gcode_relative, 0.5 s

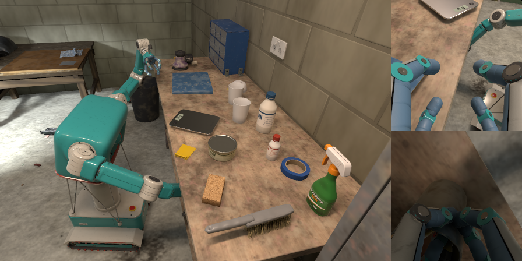R 575 -140 337, 15 1 -99, -40 92 -5, 1, tips 0 -7 120, 0 0 116, 0 7 119, -11 0 121. L 329 339 1032, 42 -76 -50, -43 -65 62, 54, tips 0 33 123, 34 0 123, 0 -34 123, -33 0 123. Camera 591 -1010 1559, -1 82 -58, 100 2 1

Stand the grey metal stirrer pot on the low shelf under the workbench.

T1 G91 G1 X0.1 Y0.2 Z-4.4 A0.0 B0.0 C0.0 S0.0
T2 G91 G1 X0.0 Y0.0 Z0.0 A0.0 B0.0 C0.0 S53.2
